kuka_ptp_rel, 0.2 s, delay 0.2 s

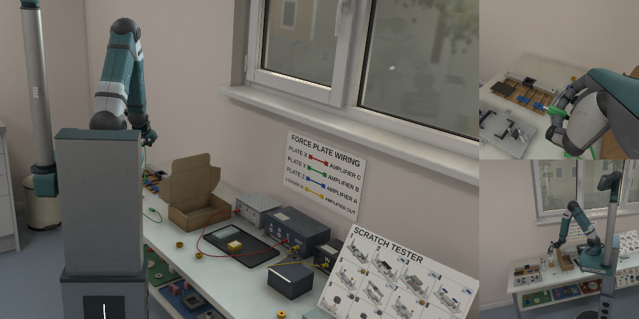R joints 11 28 139 -29 56, 519 -55 302, 38 43 -82, 59 -79 -14, 2, tips 17 35 106, 19 58 108, 7 45 63. Torso joints 872. Base. Camera -1466 -275 1012, 93 -10 -36, -9 -99 6

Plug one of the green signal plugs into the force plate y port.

PTP_REL {A1 0.45, A2 -8.40, A3 -0.51, A4 9.18, A5 1.39}
GRIP(0.2)
